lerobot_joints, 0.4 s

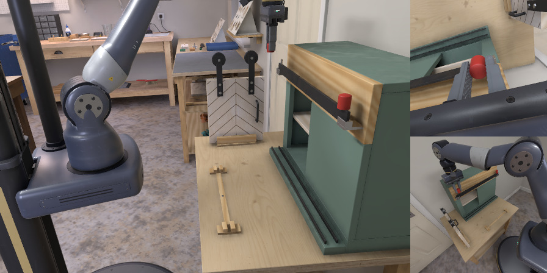R joints -8 46 34 0 99 23, 634 86 403, -1 0 -100, 25 97 0, 22. Torso joints 516. Base. Camera 126 -831 561, 26 87 -41, 95 -31 -5
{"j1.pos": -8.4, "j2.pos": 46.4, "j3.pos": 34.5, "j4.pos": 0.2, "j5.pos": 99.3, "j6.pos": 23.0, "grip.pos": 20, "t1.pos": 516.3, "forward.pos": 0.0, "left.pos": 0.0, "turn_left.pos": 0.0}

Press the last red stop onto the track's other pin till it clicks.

{"j1.pos": -7.2, "j2.pos": 54.4, "j3.pos": 19.0, "j4.pos": 0.2, "j5.pos": 106.7, "j6.pos": 21.8, "grip.pos": 0, "t1.pos": 516.3, "forward.pos": -0.1, "left.pos": 0.0, "turn_left.pos": 0.0}
